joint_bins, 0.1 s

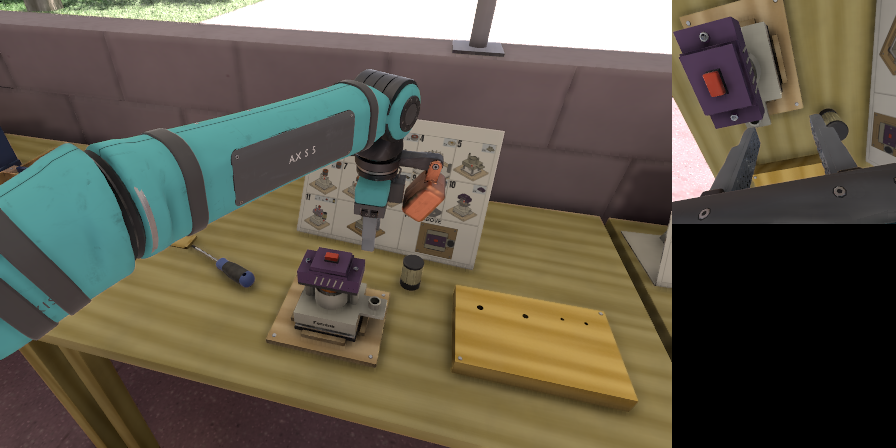R joints 15 1 93 0 86 64, 645 -161 1019, 0 0 -100, 98 18 0, 52. Camera 138 -316 1434, 73 32 -60, 41 -91 1

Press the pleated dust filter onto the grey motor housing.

130 135 125 128 124 126 144
